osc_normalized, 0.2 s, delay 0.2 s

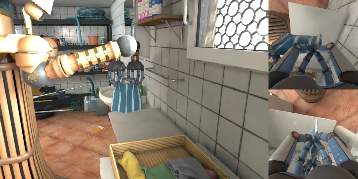R 549 118 290, -2 -3 -100, 63 78 -3, 9, tips 0 -16 175, 17 0 177, 5 12 174, -14 0 175. L 700 133 283, 1 -2 -100, 64 77 -1, 12, tips 0 16 177, 14 1 176, -3 -16 176, -17 1 175. Base. Camera 253 -1242 611, 29 92 -25, 95 -30 -1

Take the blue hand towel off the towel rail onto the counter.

[-0.001, 0.045, -0.040, 0.003, -0.001, -0.073, 1.00, 0.000, 0.000, 0.000, 0.000, 0.000, 0.000, 0.000, 0.000, 0.000, 0.000, 0.000, 0.000, 0.000, 0.002, -0.042, 0.009, 0.005, -0.073, 1.00, 0.000, 0.000, 0.000, 0.000, 0.000, 0.000, 0.000, 0.000, 0.000, 0.000, 0.000, 0.000, 0.000, 0.000, 0.000]
